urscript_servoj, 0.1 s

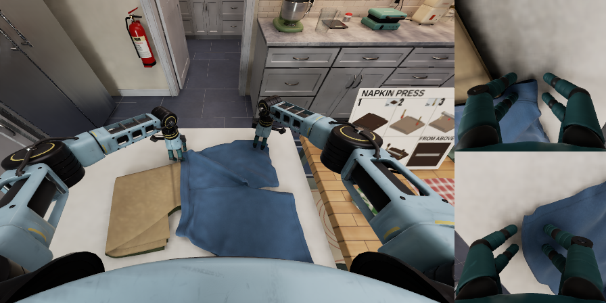R joints 73 14 -91 42 -97 74 49, 602 -162 20, 0 0 -100, -94 34 0, 39, tips 18 -27 131, 19 28 131, -19 27 131, -19 -28 131. L joints 68 39 -87 76 -105 76 41, 535 222 20, 0 0 -100, 100 3 0, 39, tips 19 28 132, 19 -28 131, -19 -28 131, -19 28 131. Torso joints 701. Base. Head 0 54. Camera 128 1 610, 58 0 -81, 0 -100 0
servoj([1.2754, 0.2516, -1.5948, 0.7316, -1.6954, 1.2929, 0.8512]) # right
rq_move(166) # right
set_thumb([0.018, -0.027, 0.131]) # right
set_index([0.019, 0.028, 0.131]) # right
set_middle([-0.019, 0.027, 0.131]) # right
set_ring([-0.019, -0.028, 0.131]) # right
servoj([1.1859, 0.6720, -1.5105, 1.3270, -1.8241, 1.3209, 0.7120]) # left
rq_move(165) # left
set_thumb([0.019, 0.028, 0.132]) # left
set_index([0.019, -0.028, 0.131]) # left
set_middle([-0.019, -0.028, 0.131]) # left
set_ring([-0.019, 0.028, 0.131]) # left
set_torso([0.701])
set_base([0.000, 0.000, 0.0000])
set_head([0.0002, 0.9488])

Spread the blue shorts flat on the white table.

servoj([1.2705, 0.2400, -1.5948, 0.7105, -1.6949, 1.2874, 0.8418]) # right
rq_move(165) # right
servoj([1.1833, 0.6705, -1.5115, 1.3230, -1.8254, 1.3172, 0.7104]) # left
rq_move(164) # left
set_base([0.000, 0.000, 0.0002])
set_head([-0.0022, 0.9484])
